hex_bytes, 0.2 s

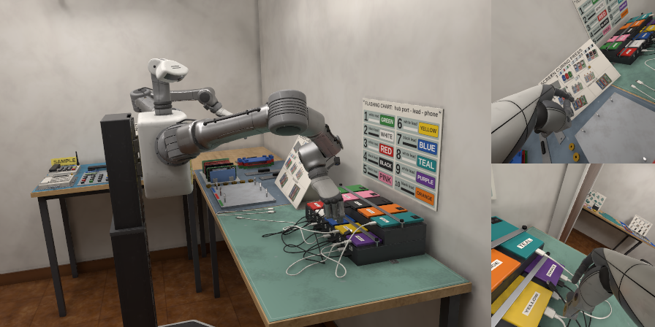R 266 512 1236, 13 99 5, 19 3 -98, 8, tips 17 34 122, 18 68 124, 7 47 80, -11 44 71. L -88 350 1951, 0 100 0, -100 0 -1, 0, tips 27 -86 102, 31 -119 131, 6 -43 70, -10 -41 63. Base. Camera 633, -1 24 97, 100 5 0

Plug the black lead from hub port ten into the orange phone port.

89582584E7F3802854E0D7F27DE8017F48238018008008008008008008018047FE800800800FFF800800800800800800800800800800800800800800800
